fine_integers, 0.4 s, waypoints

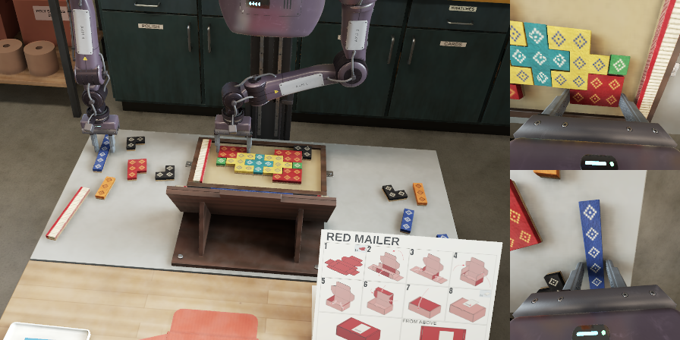R 133 -529 3, 1 0 -100, 5 -100 0, 42. L 109 -106 16, 0 0 -100, 0 -100 0, 89. Base. Camera 1594 49 1204, -76 -4 -65, -8 100 2
13258,-52887,338,31406,774,91,4158,10929,-10644,1580,-31393,23,48,8901,0,0,0

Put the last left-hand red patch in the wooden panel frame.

13259,-52877,339,31396,779,109,2559,10900,-10630,1606,-31394,34,39,10201,0,6,0
